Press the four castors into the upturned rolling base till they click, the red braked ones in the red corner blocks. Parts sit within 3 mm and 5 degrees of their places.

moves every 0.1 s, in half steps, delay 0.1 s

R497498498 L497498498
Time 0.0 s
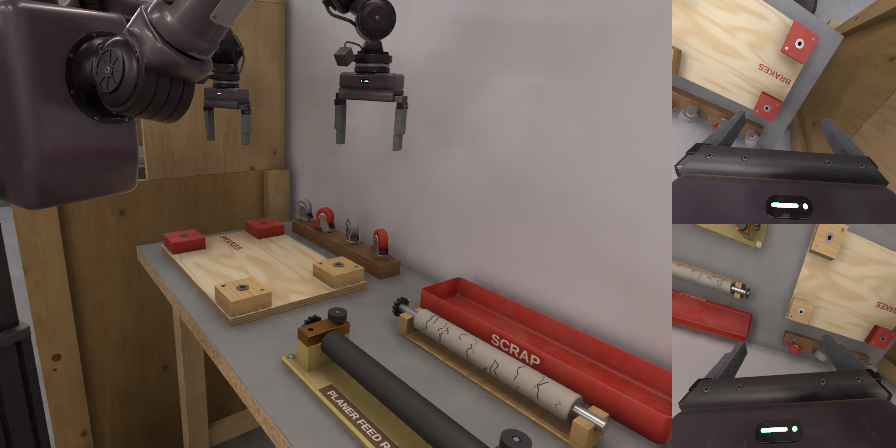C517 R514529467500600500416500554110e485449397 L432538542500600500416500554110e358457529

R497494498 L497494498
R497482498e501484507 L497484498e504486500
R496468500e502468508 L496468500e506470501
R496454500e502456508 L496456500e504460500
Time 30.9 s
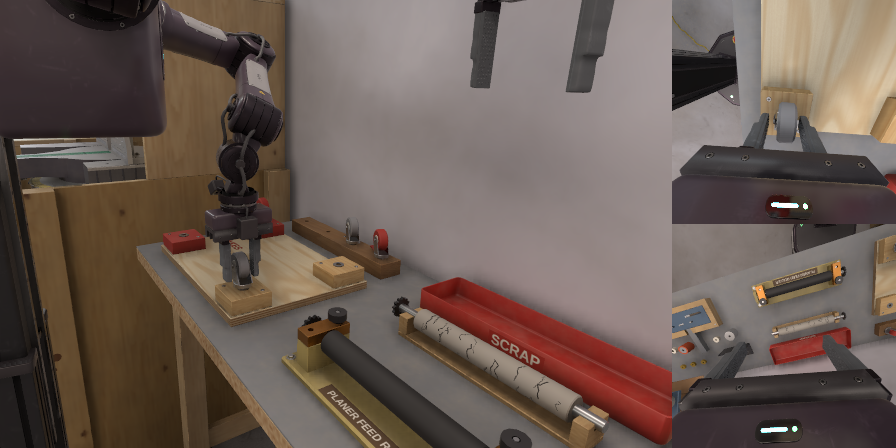C517 R542500365500600500459500591110e480420322 L456588447500600500583500556049e450489515

L498450503
L503424506e506438510
L509412517500502500500e501412514
L527436543500506500500e476426530
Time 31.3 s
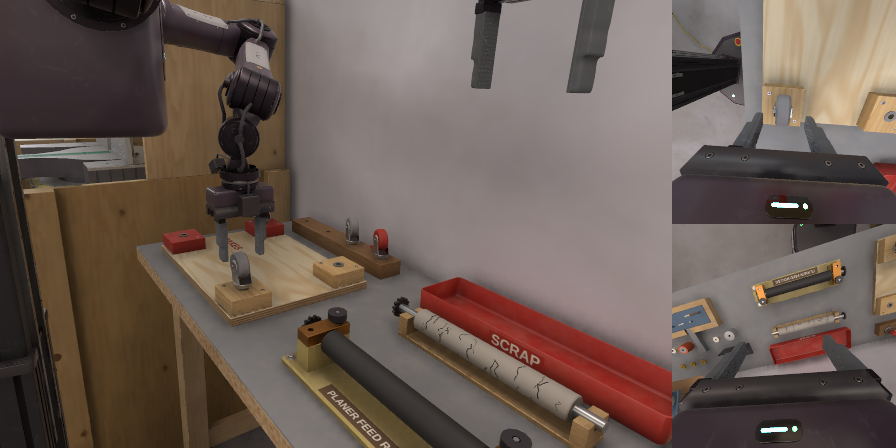C517 R542500365500600500459500591110e480420322 L457576449500600500583500556059e451482516

L549472569500510500500
L560494584500512500500
L562500590500512500500
L561502587500512500500
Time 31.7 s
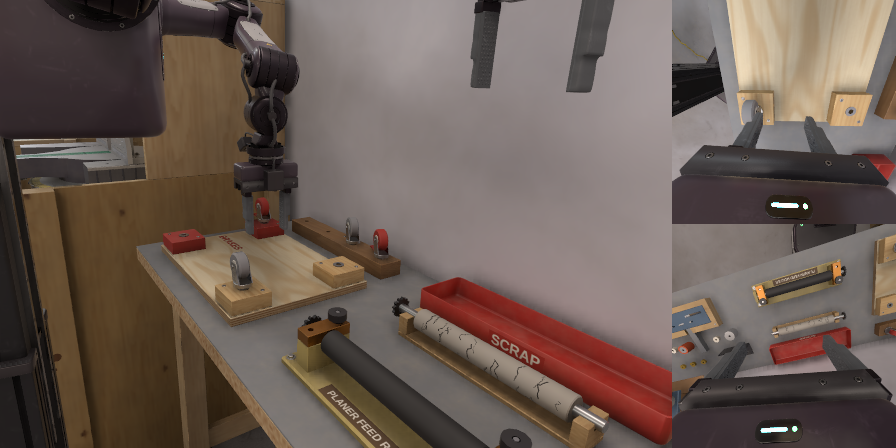C517 R542500365500600500459500591110e480420322 L468570464500600500587500550059e443471524

L561502583500512500500
L561500583500512500500
L560500584501512498500
L562502585501512498500
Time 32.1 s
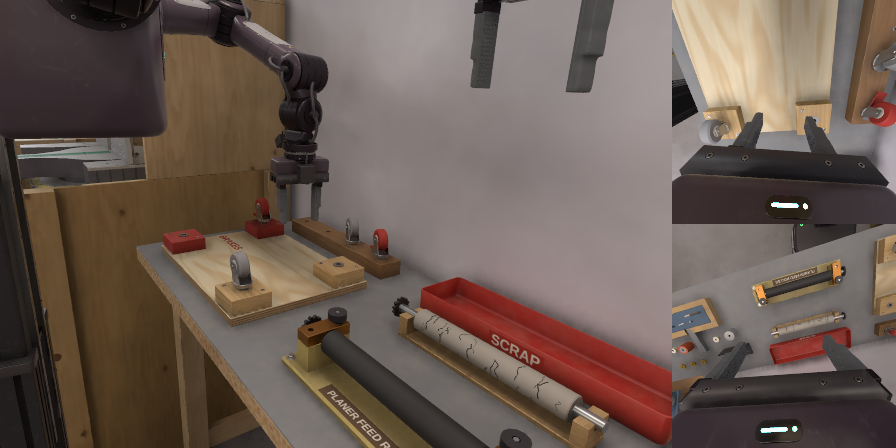C517 R542500365500600500459500591110e479420322 L483570482500600500591501542059e436469529

L562502585500512500500
L560502584500512500500
L560502584501512498500
L560502584501512498500
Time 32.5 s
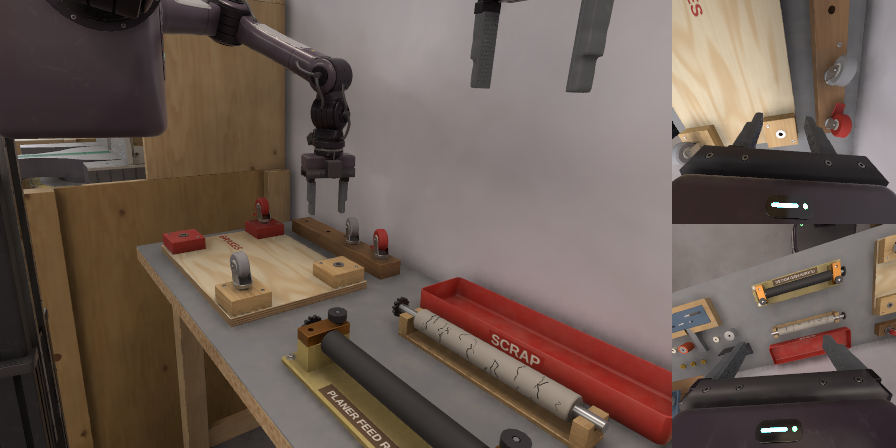C517 R542500365500600500459500591110e479420322 L497571501499600500594501533059e436469529

L560502582500510500500e536498477
L552508571500510500500
L542514556501508498500
L521520532
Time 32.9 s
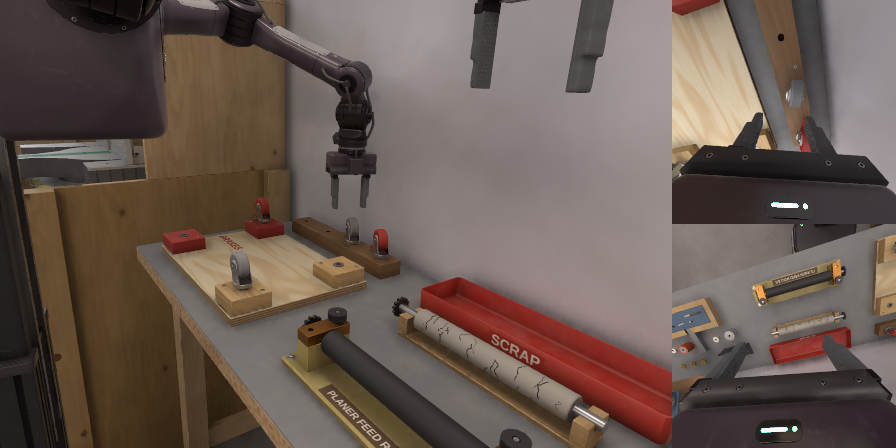C517 R542500365500600500459500591110e479421322 L510572518499600499597501525059e442469524

L503518511
L496512500
L496508500
hold
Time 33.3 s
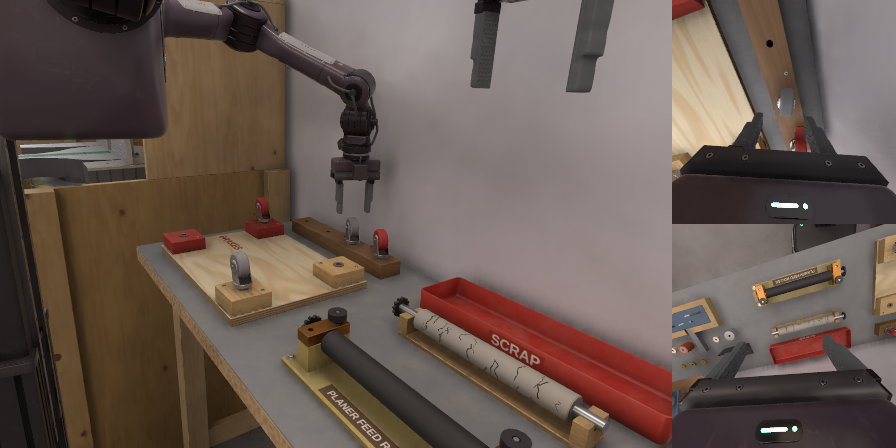C517 R542500365500600500459500591110e479420322 L512576521500600500597500525059e445472522

L498500499
hold
hold
L497518501500502500495
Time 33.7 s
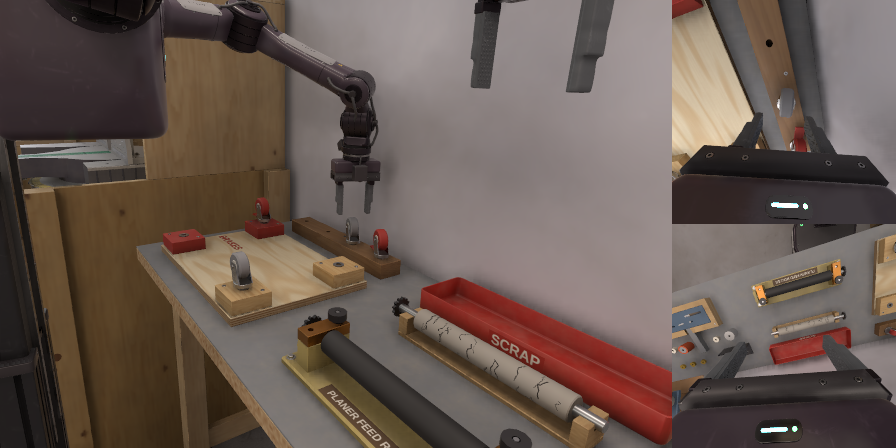C517 R542500365500600500459500591110e479420322 L512577520500600500597500525059e445472522

L498538503500502500488
L498554503
L500558504501500498486
L498552503
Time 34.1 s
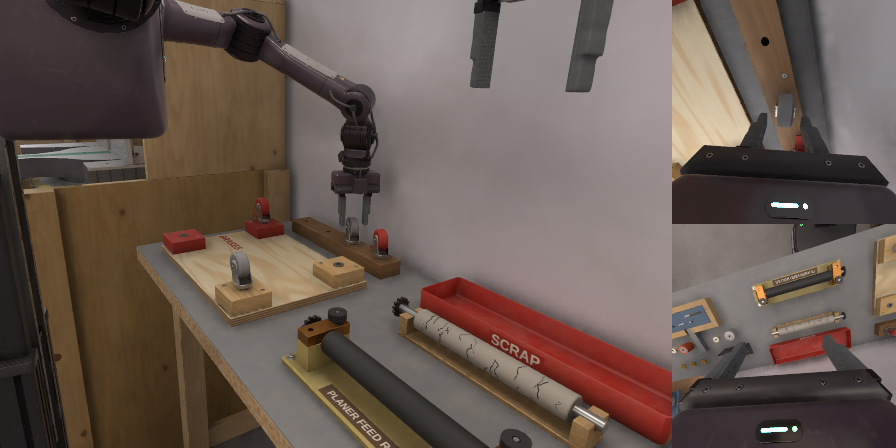C517 R542500365500600500459500591110e479420322 L512586521500600500597500524042e447477520

L498538503
L496520503
L497506501500500500500
hold
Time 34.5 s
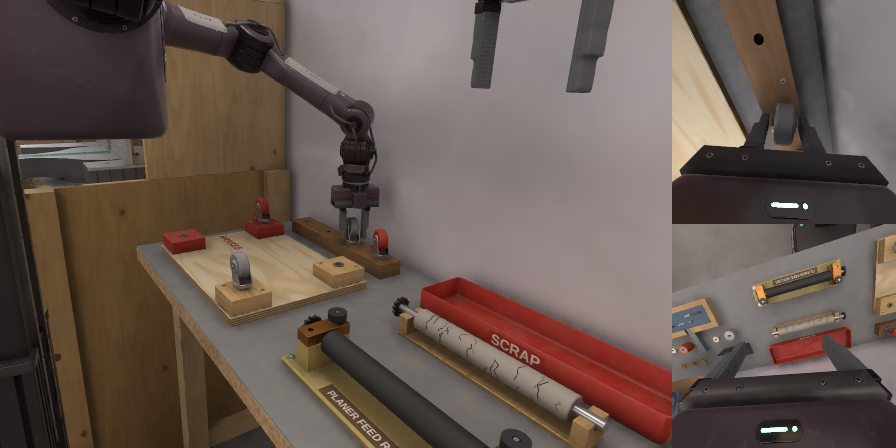C517 R542500365500600500459500591110e479420322 L512593522500600500597500524042e449482518

L496498500500500500460
L496498500500500500460
L497498501500500500460
hold
L498498499500500500470
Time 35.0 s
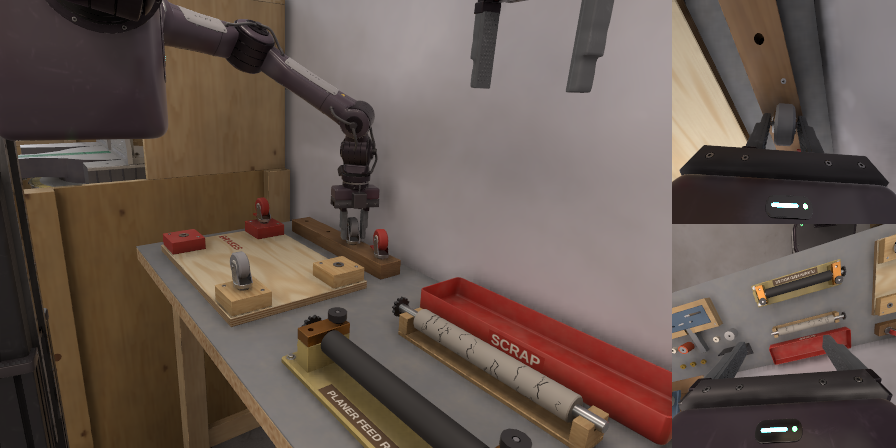C517 R542500365500600500459500591110e479420322 L512593522500600500597500524030e449483518

hold
L496494500
L496478500
L497456501
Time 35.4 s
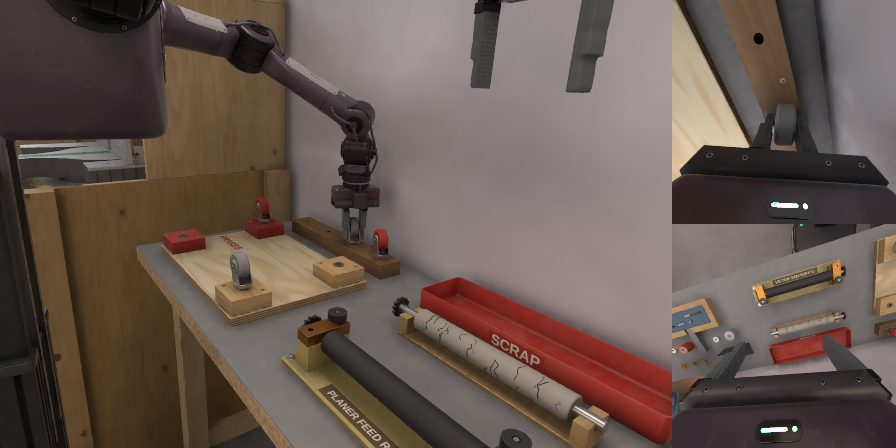C517 R542500365500600500459500591110e479420322 L512593522500600500597500524027e449483518

L497438498e498464508
L495430493500498500500e495458509
L495434468500490500500e497462505
L493448439500484500500
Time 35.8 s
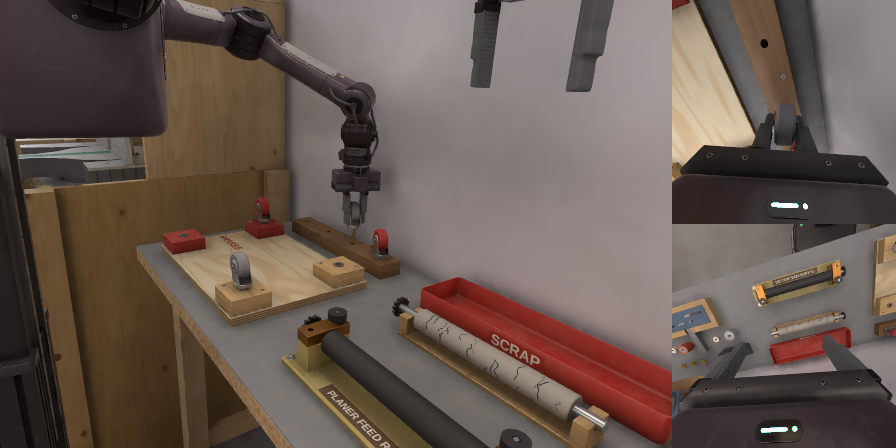C517 R542500365500600500459500591110e479420322 L512581521500600500597500524027e446475521

L492472417500478500500
L490498407500476500500
L490510403500474500500
L491512406500474500500
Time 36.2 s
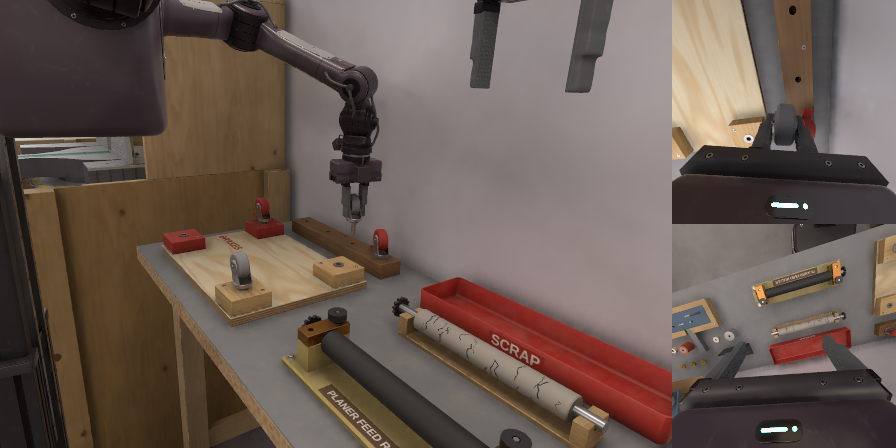C517 R542500365500600500459500591110e479420322 L511575505500600500592500539027e446472521

L491508422498480499500
L491506438497484501500
L493502459499488502500
L495502476500494500500
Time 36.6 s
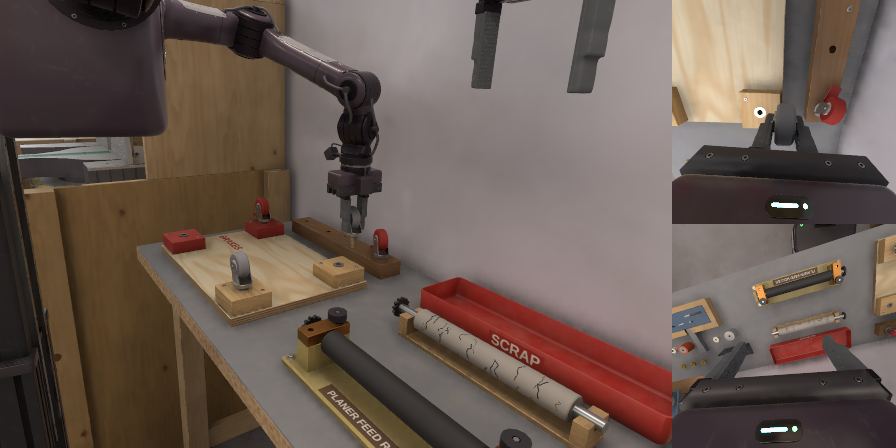C517 R542500365500600500459500591110e479420322 L510577487500600500584500554027e450476518

L497500489
hold
L498498499500498500500
hold
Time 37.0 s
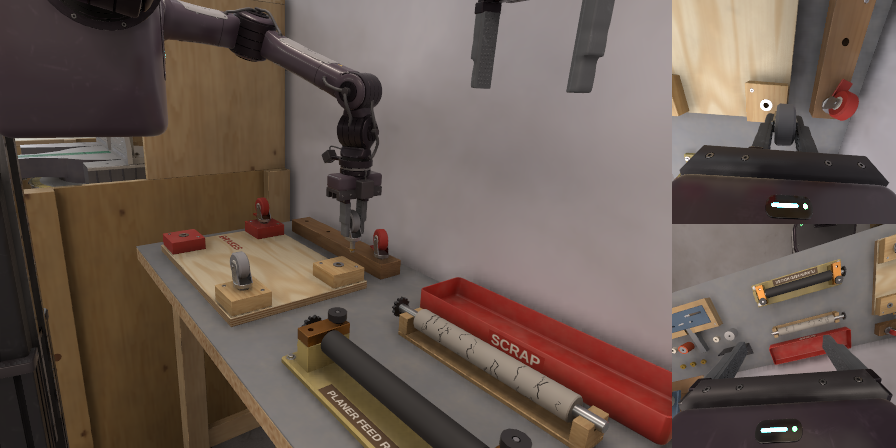C517 R542500365500600500459500591110e479420322 L509578484500600500583500556027e451477517

hold
hold
hold
hold
L495498504
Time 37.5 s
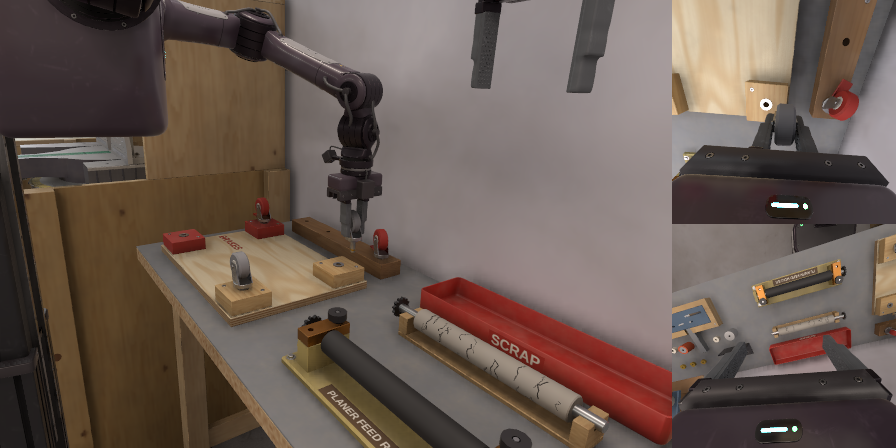C517 R542500365500600500459500591110e479420322 L510578483500600500582500557027e451477516

hold
hold
hold
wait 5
L483500493e503496499
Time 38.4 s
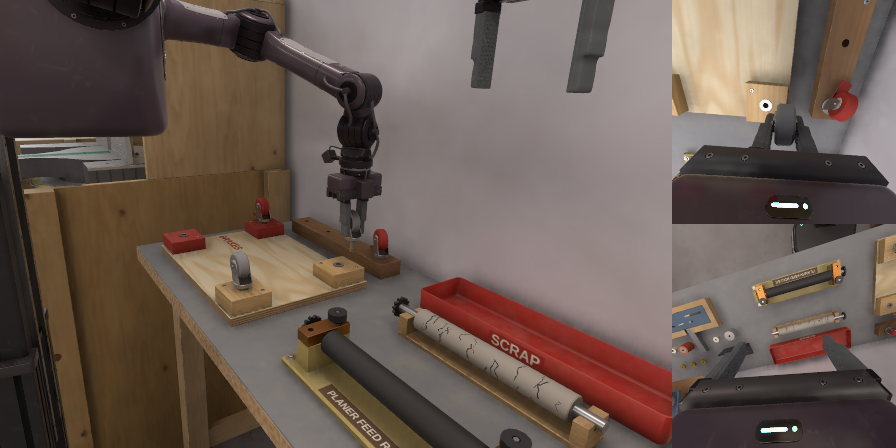C517 R542500365500600500459500591110e479420322 L509578484500600500582500557027e451477517

L470504483
L465508480
L467512481
L477512487
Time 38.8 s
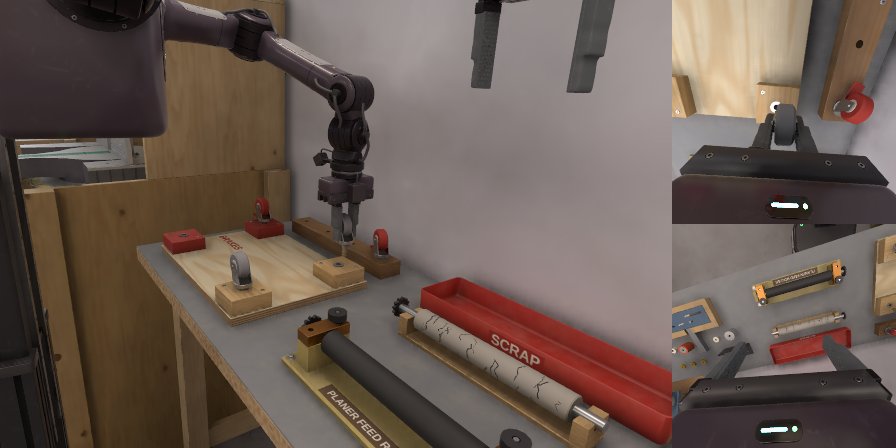C517 R542500365500600500459500591110e479420322 L504579480500600500582500557027e450477518

L487512495
L494514499
L497516501
L497516501
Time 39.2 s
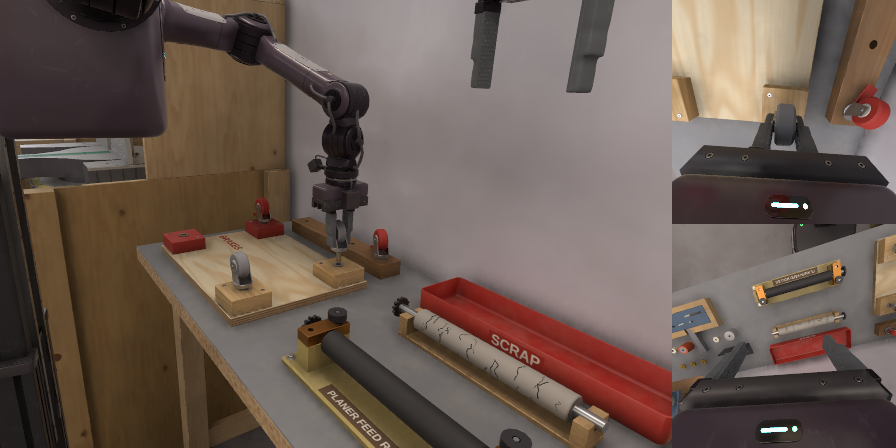C517 R542500365500600500459500591110e479420322 L502583479500600500582500557027e449479518

L496516500
L497516501
L497514501
L497512501
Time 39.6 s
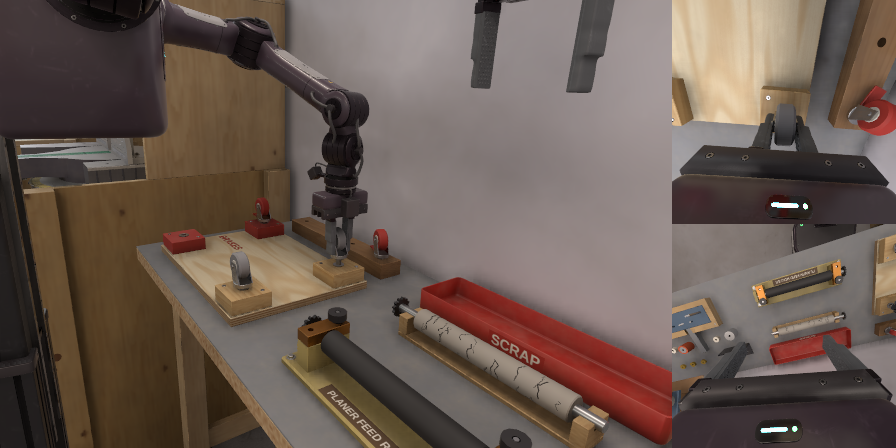C517 R542500365500600500459500591110e479420322 L502587479500600500582500557027e450481517

L497510501
L497510501
L497512501
L497512501
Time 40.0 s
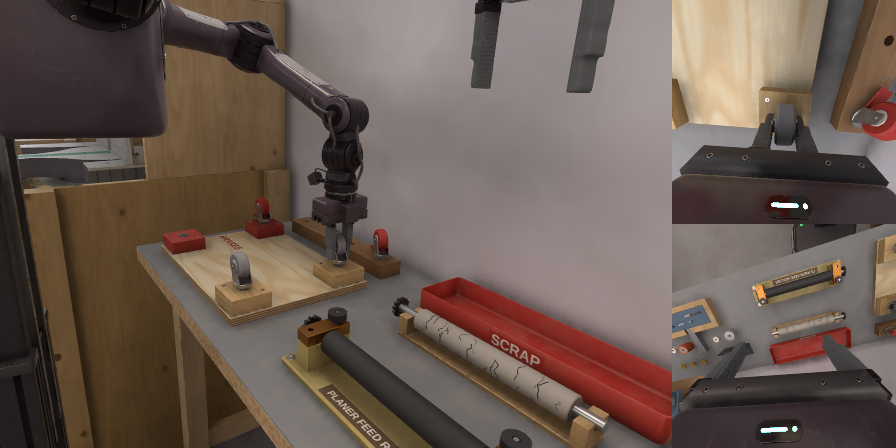C517 R542500365500600500459500591110e479420322 L502589479500600500582500557027e450483517

L497516501
L497522501
L496526503
L497526501
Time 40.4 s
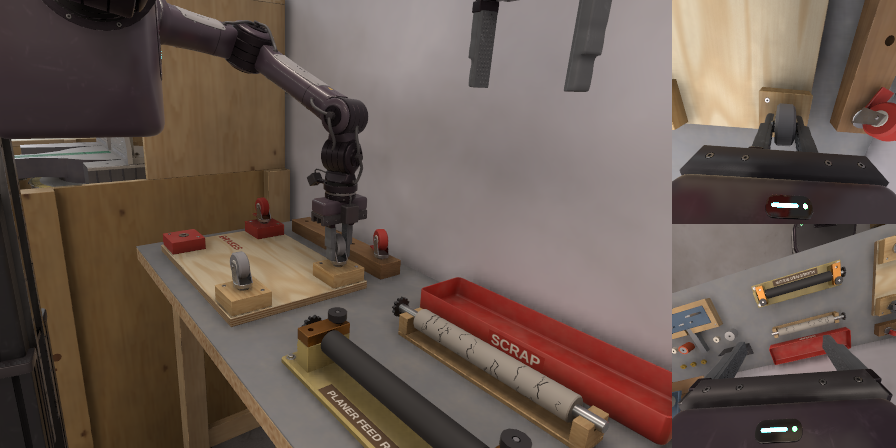C517 R541500365500600500459500591110e480420322 L502590479500600500582500557027e450483516

L497522501
L497508501
L497494501
L497490501
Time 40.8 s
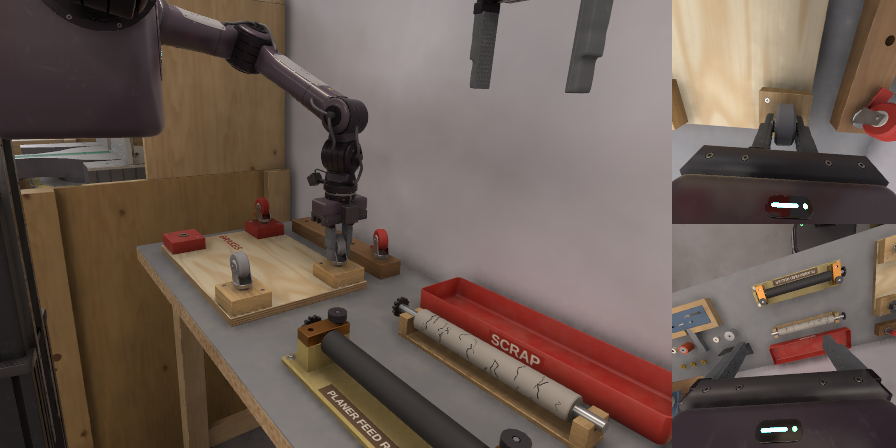C517 R542500365500600500459500591110e480420322 L502590479500600500582500557027e450484516

hold
L497490501
hold
L497490501500500500515
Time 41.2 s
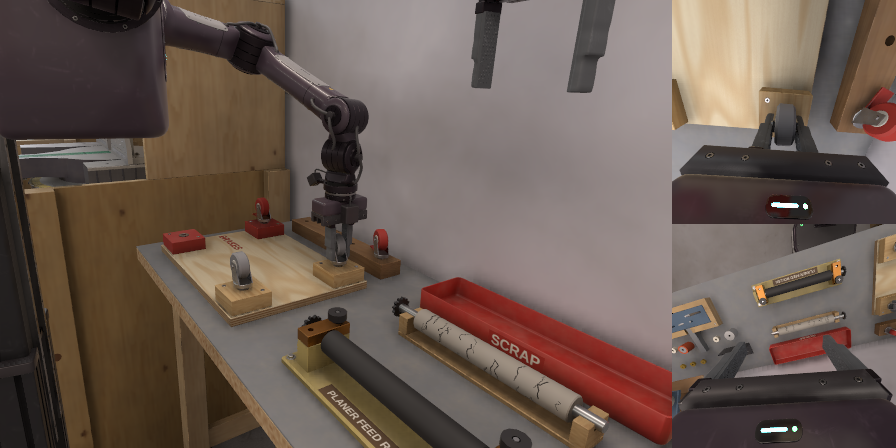C517 R542500365500600500459500591110e479420322 L502590479500600500582500557027e450483517

hold
hold
hold
hold
hold
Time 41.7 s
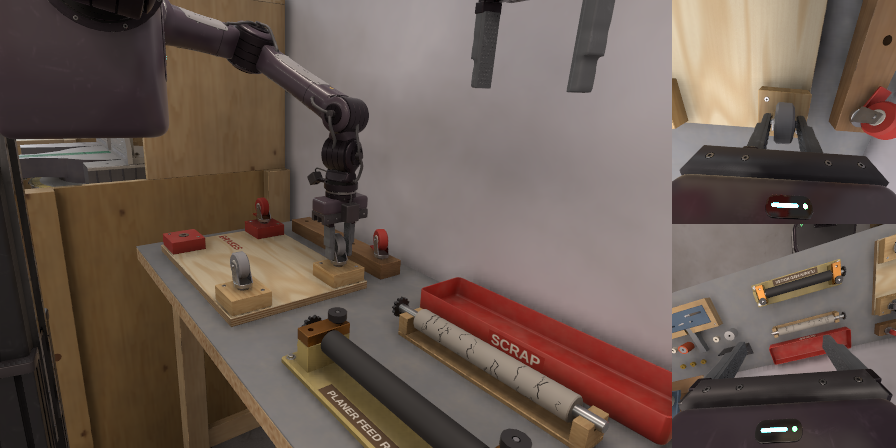C517 R542500365500600500459500591110e479420322 L502588479500600500582500557042e450483517

L497498501500502500517
L497478501e502486501
L499450502e500470504
L502424505e498458508
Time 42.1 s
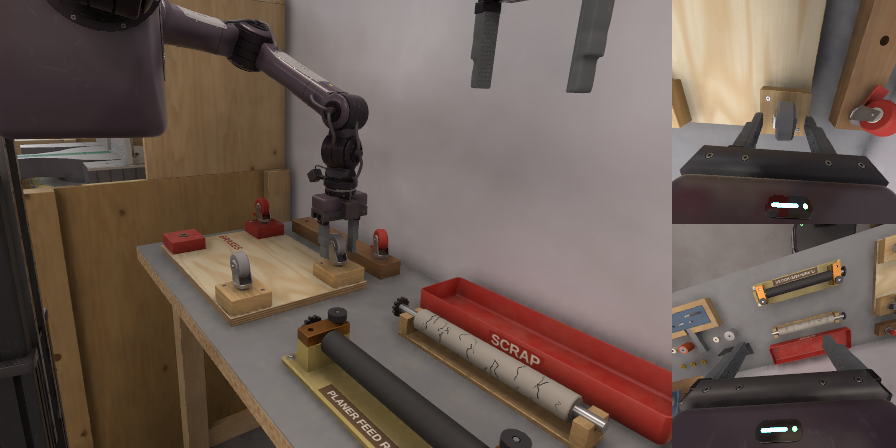C517 R542500365500600500459500591110e479420322 L502586479500600500583500556059e449481517

L509412512500504500500
L535438531499518502500
L565472552499528502500
L579496563500532500500
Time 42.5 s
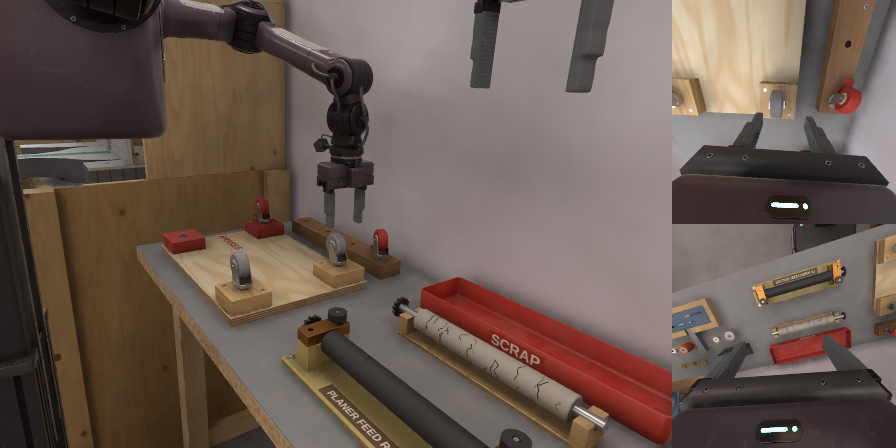C517 R542500365500600500459500591110e479420322 L506571482500600500586500551059e449473519

L581506564500534500500
L566516553500530500500
L546520540501522498500
L522522522501512498500
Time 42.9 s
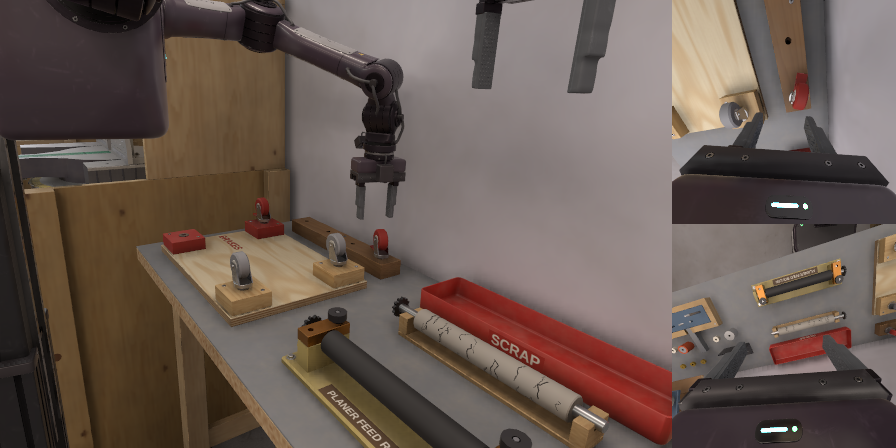C517 R542500365500600500459500591110e479420322 L524572495499600500596501529059e457473510

L505520507
L496514503e511506485
L496508503
hold
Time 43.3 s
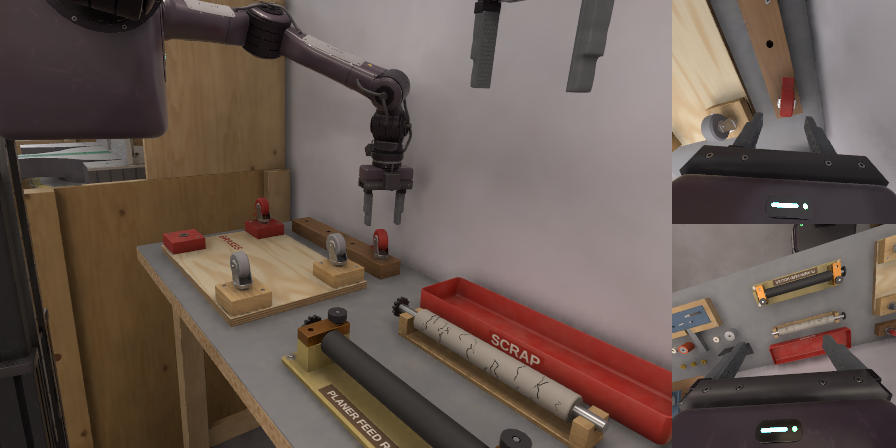C517 R542500365500600500459500591110e479420322 L527576498499600500597501524059e459475506

hold
hold
hold
hold
hold
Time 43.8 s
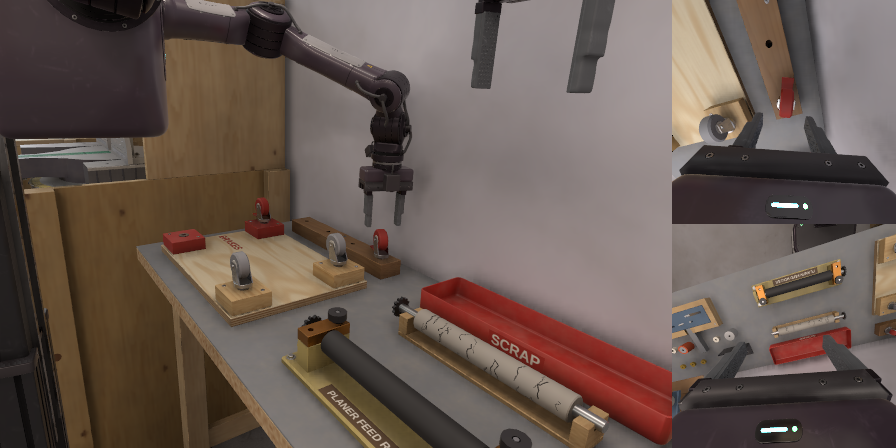C517 R542500365500600500459500591110e479420322 L527577498500600500597500524059e460475506

L496518503500500500495
L497540505500500500488
L498554503
L497556505501500498483
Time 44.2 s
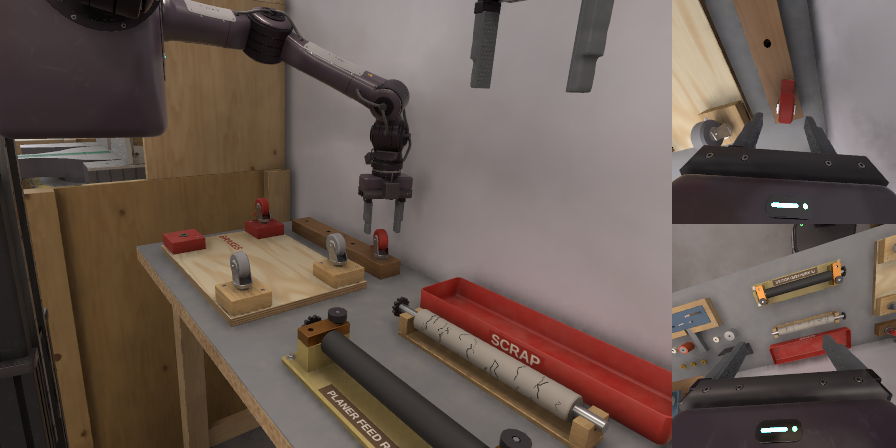C517 R542500365500600500459500591110e479420322 L527582499499600500597501524059e460478505

L497550505
L497538505
L497520501
hold
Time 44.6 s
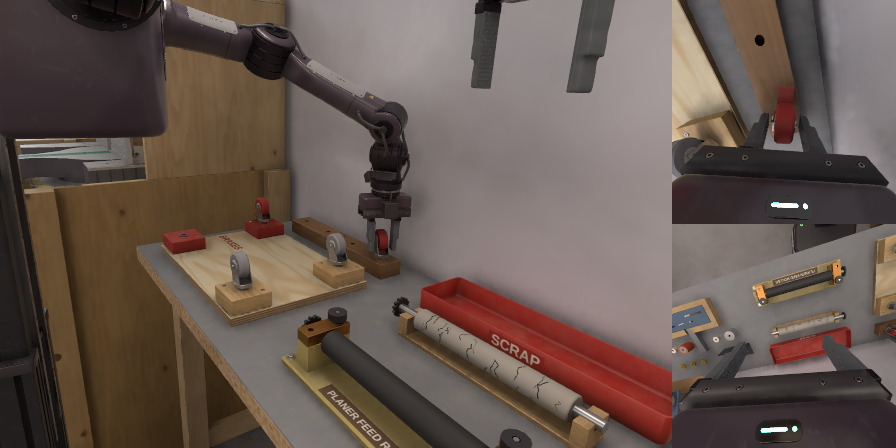C517 R542500365500600500459500591110e479420322 L528593499500600500597500524042e462486501

hold
L495498502500500500460
L495498502500500500460
L496498500500500500460
hold
L496498500498500499472
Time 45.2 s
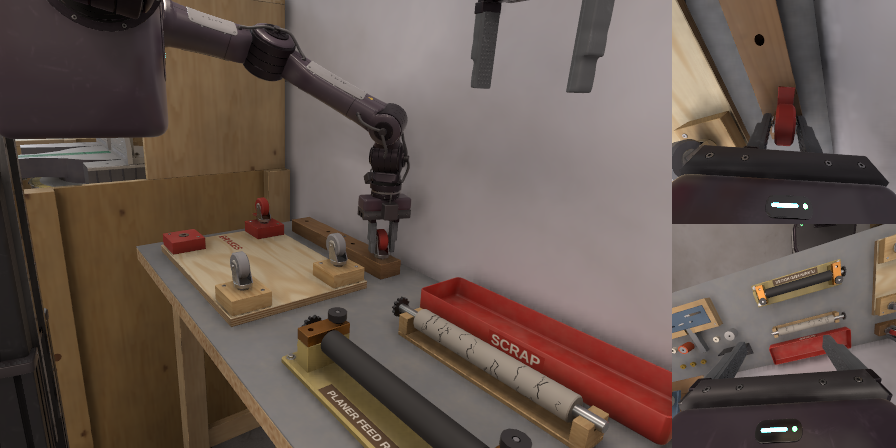C517 R542500365500600500459500591110e479420322 L528593499500600501597500524028e462486500

hold
L495494502
L495474502
L497450501
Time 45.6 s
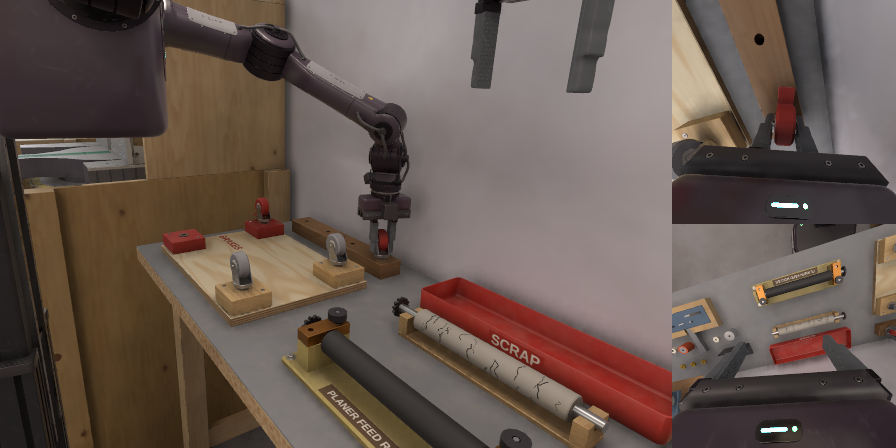C517 R542500365500600500459500591110e479420322 L528593499500600500597500524028e461486501

L497430501
L489418503500498500500
L464418507500496500500
L435434514499494502500e455448560
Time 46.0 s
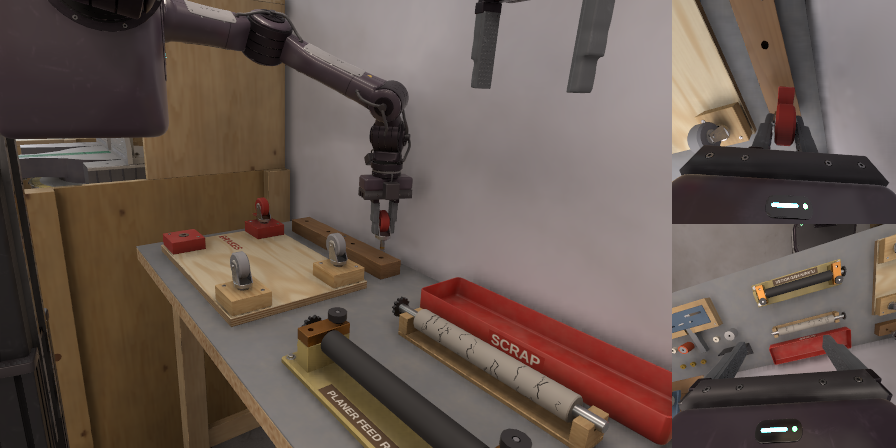C517 R542500365500600500459500591110e479420322 L527579499501600500597499525028e459477507

L410464521499492502500e439466567
L397492524500492500500e428490567
L390506525500492500500e421498563
Re507500508 L392506524499490502500e422498553
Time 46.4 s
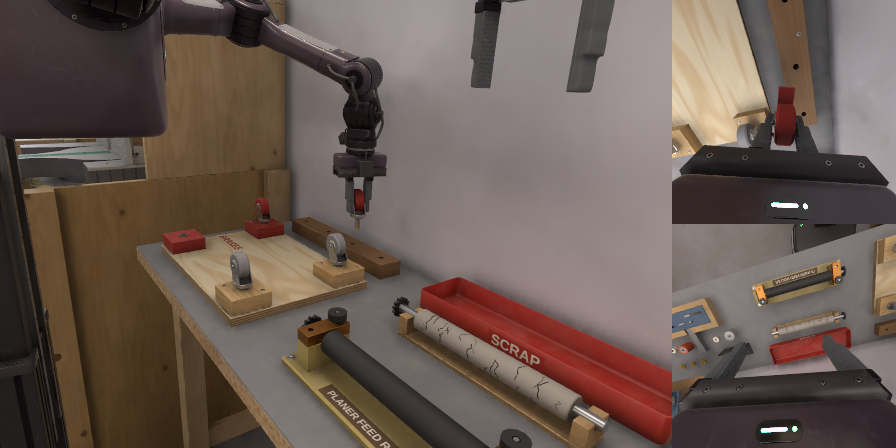C517 R542500365500600500459500591110e479420322 L510570503500600500595500530028e445470522

L393506522499490502500e422502545
L393506522500490500500e418500539
L390510523500490500500
L393504522500492500500
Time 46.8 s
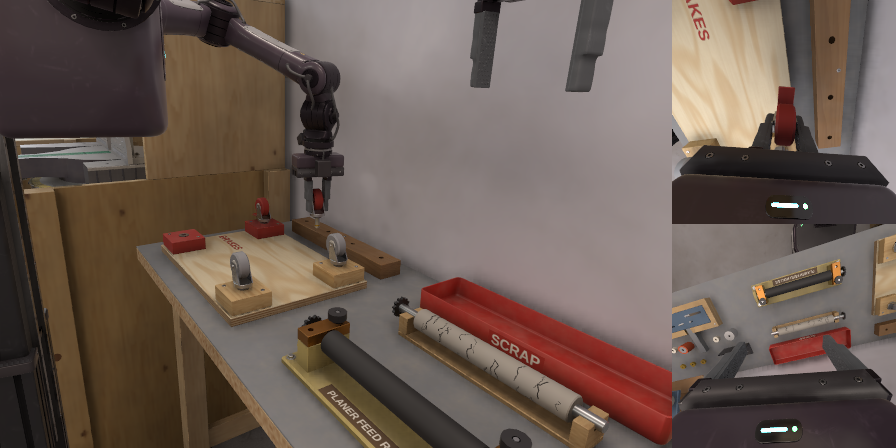C517 R542500365500600500459500591110e479420322 L487572509500600500593500537028e425469534

L390506523499492502500
L392506524499490502500
L395506523500490500500
L393506522500490500500
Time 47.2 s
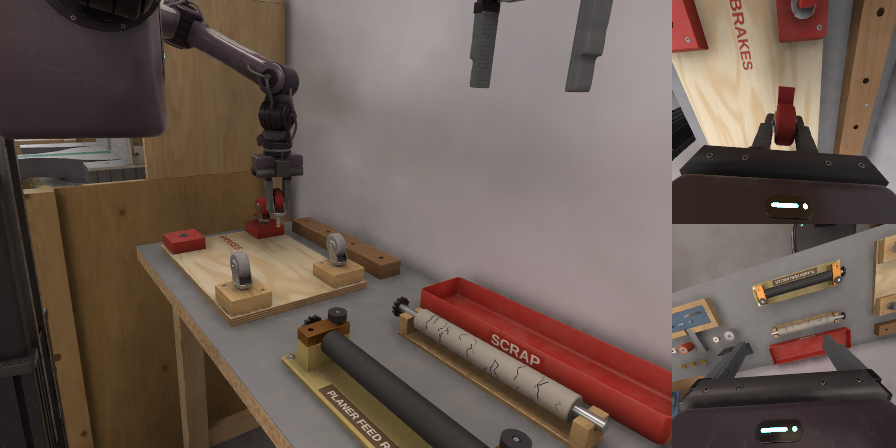C517 R542500365500600500459500591110e479420322 L463574514500600500590500543028e402471539

L394506521500492500500
L394506521502492501500
L393506522502490501500
L393506522499490502500
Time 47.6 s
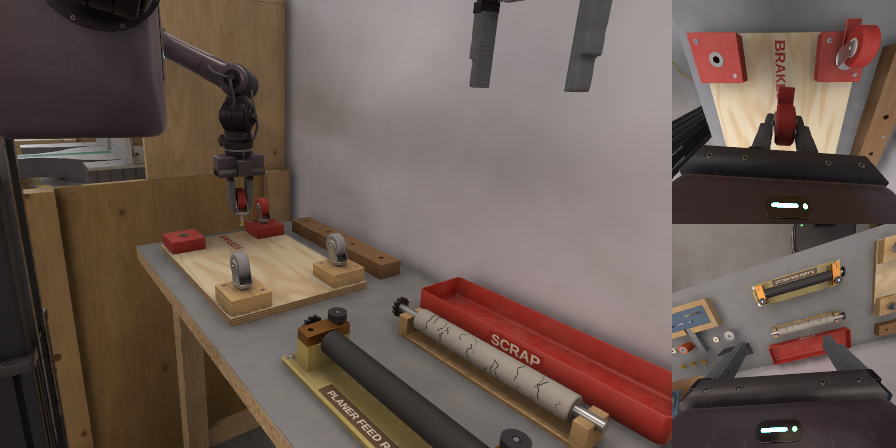C517 R542500365500600500459500591110e480420322 L440576519500600500587500549028e375474536

L404504519499492502500
L419504517500492500500
L445502512
L467500506502498501500
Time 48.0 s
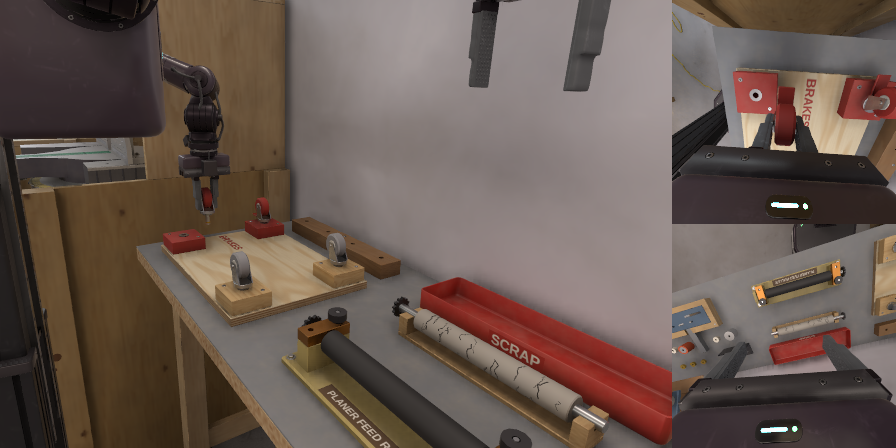C517 R542500366500600500459500591110e480420322 L419577524500600500583500555028e353477525

L483500502502498501500
hold
L497498498
hold
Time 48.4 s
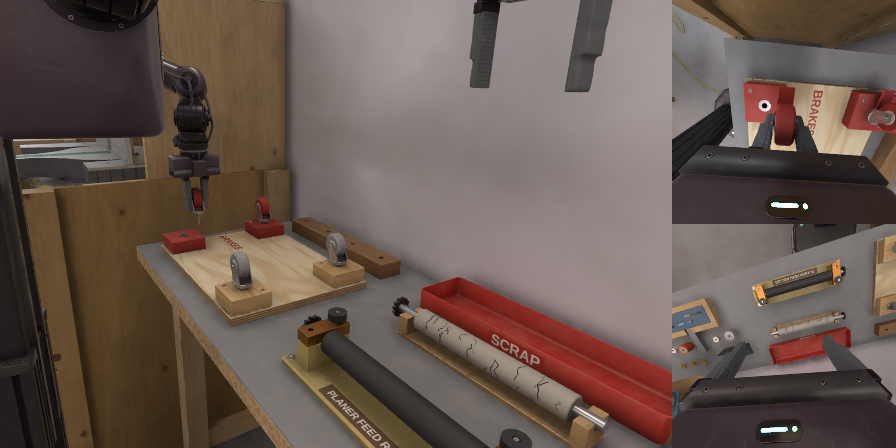C517 R542500366500600500459500591110e480420323 L415578525500600500583500556028e348476521

hold
hold
hold
hold
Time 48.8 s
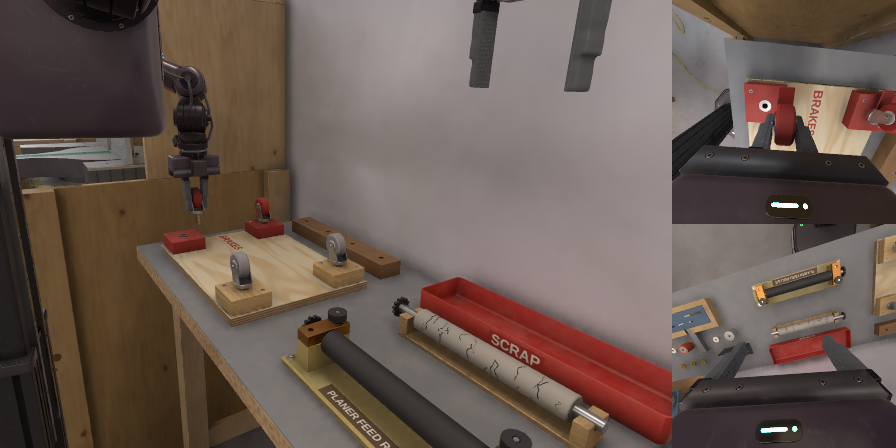C517 R542500366500600500459500591110e480420322 L415578525500600500583500556028e348476521

L499498497
L500498496
hold
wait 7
L485502489
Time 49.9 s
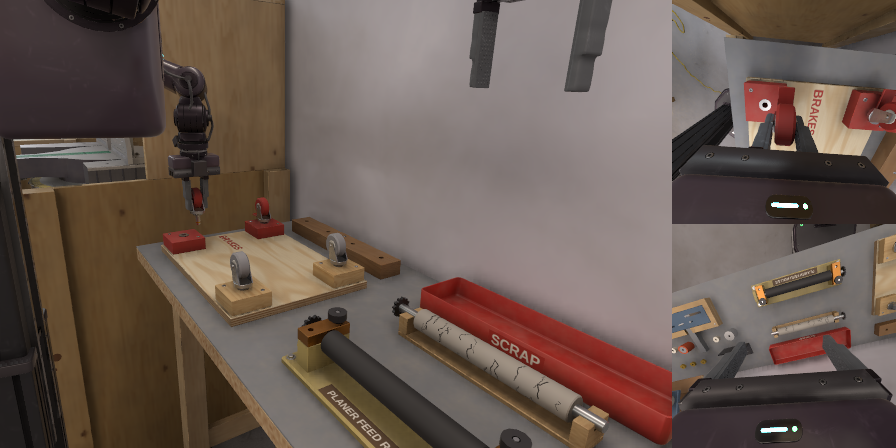C517 R542500366500600500459500591110e480420322 L415578525500600500583500556028e348476521

L471504482
L464508478
L466510479
L477512485
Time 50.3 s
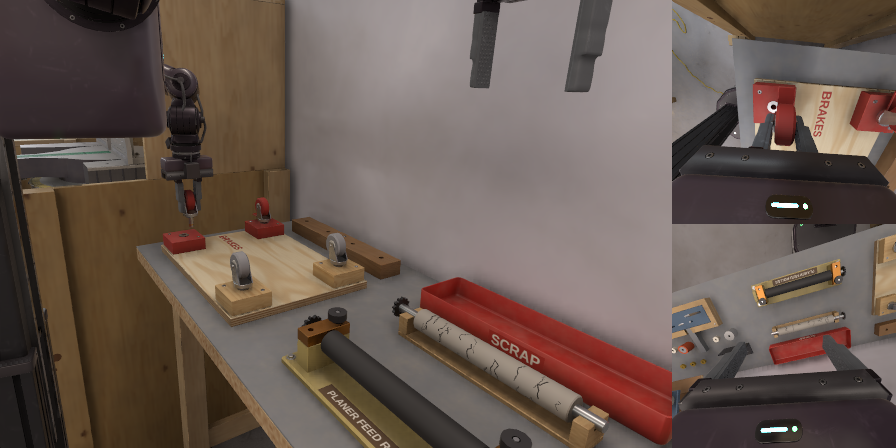C517 R542500366500600500459500591110e480420322 L410579522500600500583500556028e344476518

L489512491
L497514498
L498516499
L498516499
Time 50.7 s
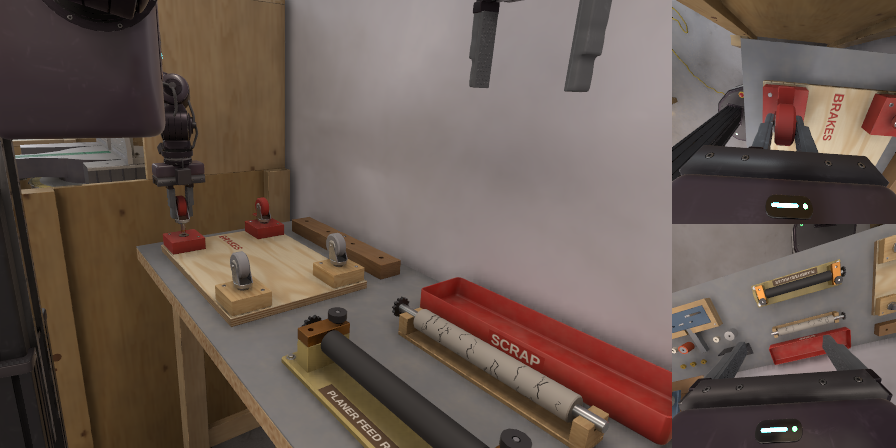C517 R542500365500600500459500591110e480420323 L407582520500600500583500556028e343475516

L497514498
L498514499
L499514497e518492517
L499512497e518490517
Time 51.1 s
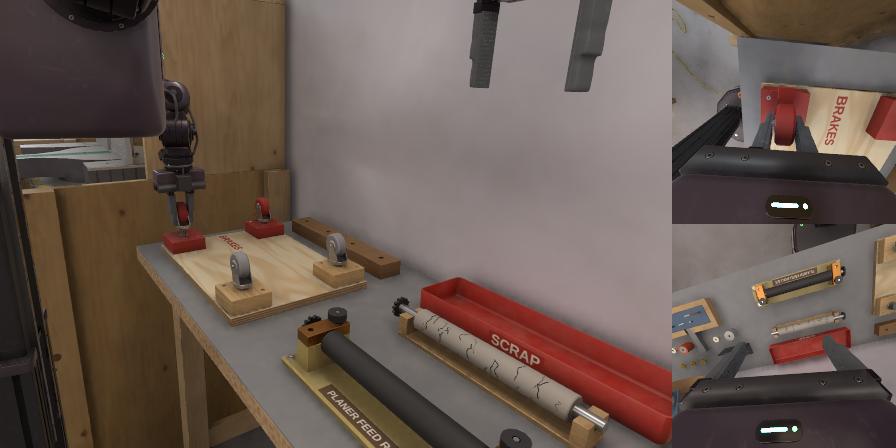C517 R542500365500600500459500591110e480420322 L407586520500600500583500556028e345475518

L498512499e518490517
L498512499
L499510497
L498510499e513496514
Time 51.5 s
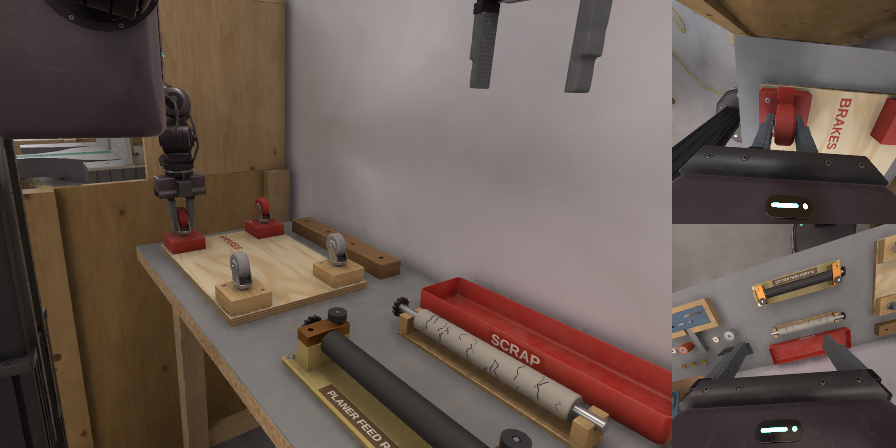C517 R542500366500600500459500591110e480420322 L407589520500600500583500556028e348473521

L498516499e519496515
L498522499e522498517
L498526499e522500517
L498528499
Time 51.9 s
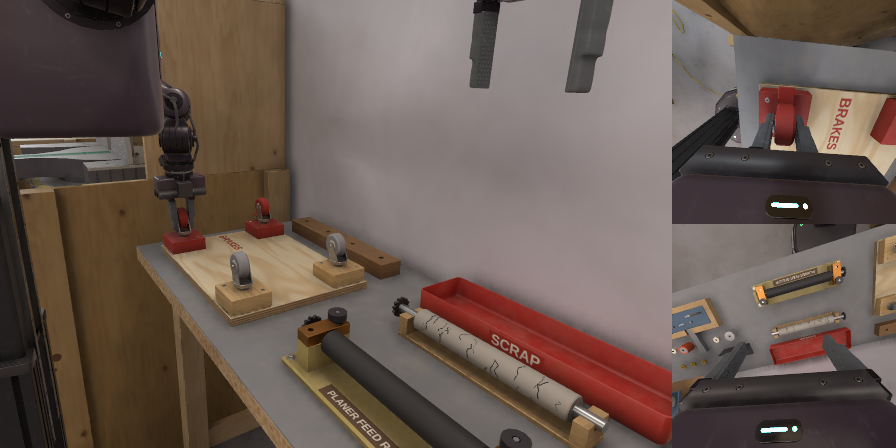C517 R542500365500600500459500591110e480420323 L407589520500600501583500556028e350471523

L498524499
L498508499
L498492499
L498488499
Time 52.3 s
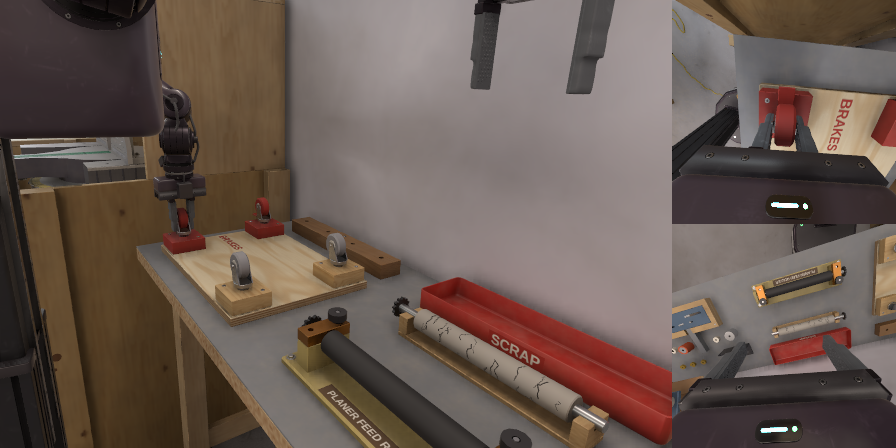C517 R542500365500600500459500591110e480420323 L407590520499600501582500557028e351471523

hold
hold
hold
hold
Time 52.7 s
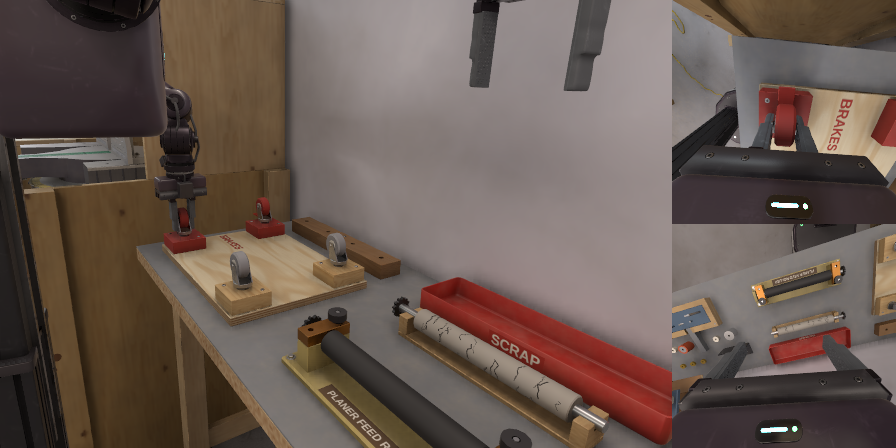C517 R542500366500600500459500591110e480420322 L407590520499600501583500557028e350471523

hold
hold
L499490497498500499514
hold
